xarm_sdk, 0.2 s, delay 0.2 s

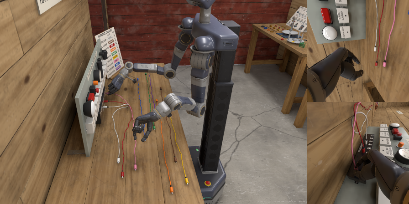R 629 -143 873, 76 2 -65, -2 100 0, 1, tips 15 35 124, 17 57 126, 7 44 68, -10 40 60, -21 40 54. L 420 491 973, 33 69 -65, -90 43 0, 13, tips 15 -27 124, 15 -66 125, 6 -44 74, -10 -40 66, -21 -39 60. Base. Camera 408 1407 1733, -5 -85 -52, -100 6 0
right.set_servo_cartesian([629.3, -143.3, 873.1, 179.8, 49.7, -179.0])
right.set_gripper_position(6)
right.move_thumb(14.9, 34.9, 123.8)
right.move_index(16.6, 57.3, 125.7)
right.move_middle(6.7, 43.9, 68.2)
right.move_ring(-9.6, 40.1, 60.2)
right.move_little(-21.1, 39.7, 54.4)
left.set_servo_cartesian([419.7, 491.2, 973.2, -179.7, 49.7, -114.9])
left.set_gripper_position(112)
left.move_thumb(15.0, -27.2, 124.4)
left.move_index(15.1, -66.0, 125.2)
left.move_middle(6.2, -43.8, 74.2)
left.move_ring(-9.9, -40.5, 65.8)
left.move_little(-21.3, -39.0, 59.7)
base.move(0.0, 0.0, 0.0)

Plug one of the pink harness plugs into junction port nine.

right.set_servo_cartesian([635.3, -146.1, 874.2, 180.2, 50.4, -179.3])
right.set_gripper_position(4)
right.move_thumb(18.1, 59.1, 114.1)
right.move_index(20.5, 32.4, 114.5)
right.move_middle(6.7, 43.9, 63.7)
right.move_ring(-9.6, 41.1, 57.1)
right.move_little(-21.3, 41.1, 51.2)
left.set_servo_cartesian([420.2, 491.1, 973.0, -179.7, 49.6, -115.0])
left.move_thumb(14.8, -26.8, 124.1)
left.move_index(14.4, -66.3, 125.0)
left.move_middle(6.1, -43.5, 74.8)
left.move_ring(-9.9, -40.5, 65.9)
left.move_little(-21.1, -39.0, 59.8)
base.move(0.1, 0.0, 0.0)
